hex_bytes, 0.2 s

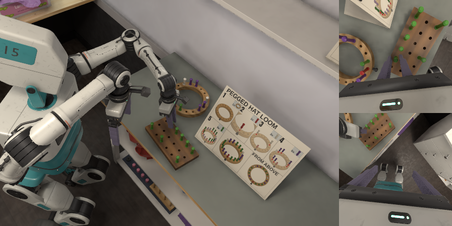R -105 862 598, 0 100 0, -19 0 -98, 128. L 98 1121 809, 17 98 -6, -37 0 -93, 27. Base. Camera 1178, 6 79 61, 100 -8 0

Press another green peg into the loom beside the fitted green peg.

8008008008008008000008008008007FC802818FF2800800800
